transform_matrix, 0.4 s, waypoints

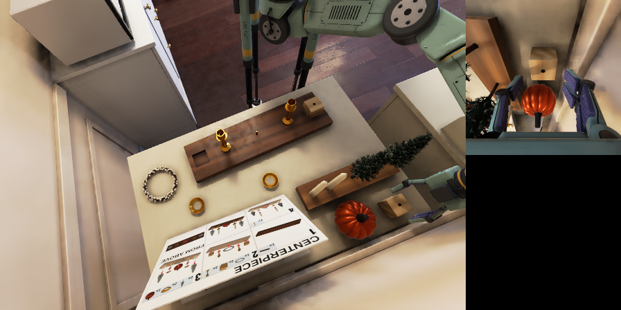R 750 401 90, 18 -29 -94, 85 52 0, 74. Base. Camera 906 7 754, -34 -16 -93, -15 98 -12
matrix: -0.493 0.852 0.179 0.750 0.802 0.524 -0.288 0.401 -0.339 0.002 -0.941 0.090; gripper: 0.074
base: 0.000 0.000 0.000

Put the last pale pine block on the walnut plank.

matrix: -0.493 0.852 0.177 0.750 0.802 0.523 -0.288 0.401 -0.338 0.000 -0.941 0.043
